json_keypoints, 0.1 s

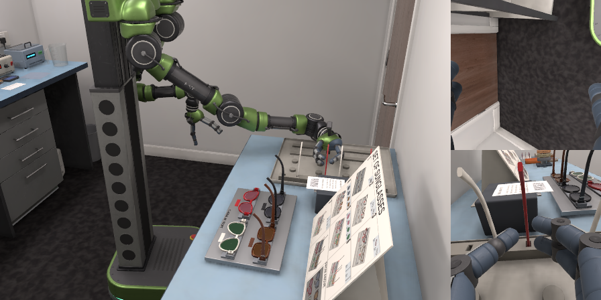R 715 -325 975, -20 -97 -15, -98 20 1, 14, tips 0 -16 146, 12 15 147, -12 15 147. L 234 193 821, 51 -16 -84, -82 20 -53, 126, tips 0 75 145, 12 -74 147, -12 -74 147. Base. Camera 461 -1623 1652, -7 89 -44, 100 7 -2
{"right": {"points": [739.3, -208.7, 992.4, 731.6, -328.4, 974.7, 698.4, -321.5, 975.2], "thumb": [0.0, -16.0, 145.6], "index": [11.5, 14.7, 146.7], "middle": [-11.5, 15.2, 147.0]}, "left": {"points": [173.1, 212.6, 922.4, 174.2, 207.4, 782.0, 294.3, 178.4, 860.1], "thumb": [0.0, 75.2, 145.4], "index": [11.5, -74.1, 146.5], "middle": [-11.5, -74.1, 146.5]}, "base": [0.0, 0.0, 0.000]}

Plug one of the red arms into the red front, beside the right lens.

{"right": {"points": [738.5, -211.4, 990.7, 731.3, -331.3, 974.6, 698.1, -324.6, 975.0], "index": [11.5, 14.8, 146.6], "middle": [-11.5, 15.6, 147.0]}, "left": {"points": [173.1, 212.6, 922.4, 174.2, 207.3, 782.0, 294.3, 178.4, 860.1]}, "base": [0.0, 0.1, 0.000]}
